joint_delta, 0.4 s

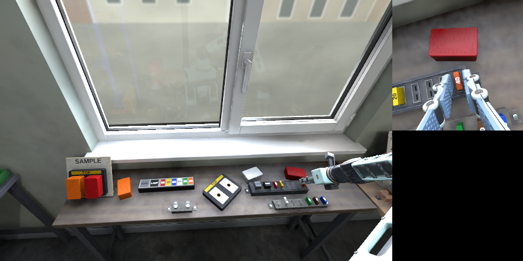R joints 46 57 20 89 20 18 109, 630 -254 73, 48 13 -87, 26 -96 0, 19. Torso joints 426. Base. Camera 5 153 777, 78 17 -60, 22 -98 0

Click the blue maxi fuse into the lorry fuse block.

R571471515524499532454500 B500500500
